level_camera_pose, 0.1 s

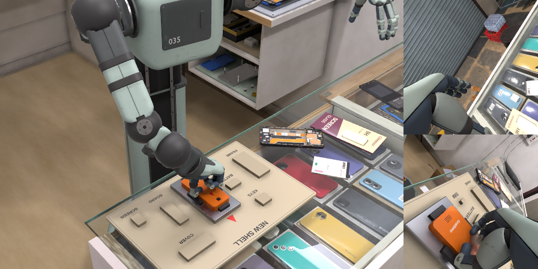R 9 789 829, 0 100 -1, 74 1 67, 8, tips 14 25 88, 15 55 89, 5 37 60, -8 34 53. L 374 502 1059, 0 100 0, -50 0 86, 81, tips 13 10 103, 18 -89 104, 3 -89 105, -11 -90 102. Base. Camera 818, 0 61 80, 100 0 0
R502697457500600499574501567008t500500500i500500500m500500500r500500500 L593625515500600500450500586081t500500500i500500500m500500500r500500500 B500500500

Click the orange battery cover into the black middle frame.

R502695457500600499574501567005t500501501i500499501m500500498r500500498
